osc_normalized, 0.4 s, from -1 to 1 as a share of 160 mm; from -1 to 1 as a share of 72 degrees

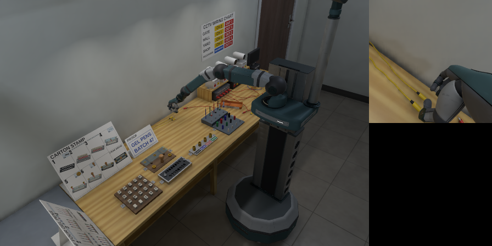R 228 -723 74, 14 1 -99, 2 -100 -1, 12, tips 17 28 106, 17 66 108, 7 44 74. Base. Camera 1329 634 1243, -54 -60 -59, -71 70 -6

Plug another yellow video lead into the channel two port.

[-0.030, -0.074, -0.010, -0.001, -0.002, -0.009, 0.73, 0.000, 0.000, 0.000, 0.000, 0.000, 0.000, 0.000, 0.000, 0.000, 0.000, 0.000, 0.000]
